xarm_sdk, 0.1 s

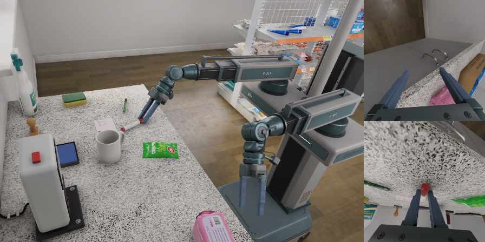R 736 -193 918, 65 24 -72, -34 94 0, 19. L 564 346 907, 28 58 -77, 2 80 61, 80. Camera 1044 694 1589, -40 -71 -58, -90 43 10
right.set_servo_cartesian([735.7, -193.5, 918.0, 180.0, 43.9, -160.2])
right.set_gripper_position(199)
left.set_servo_cartesian([564.0, 345.6, 907.1, 141.7, 12.1, 169.5])
left.set_gripper_position(850)

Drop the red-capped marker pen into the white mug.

right.set_servo_cartesian([735.8, -193.3, 922.0, 180.0, 43.7, -160.2])
right.set_gripper_position(0)
left.set_servo_cartesian([564.1, 345.8, 912.1, 141.5, 12.2, 169.4])
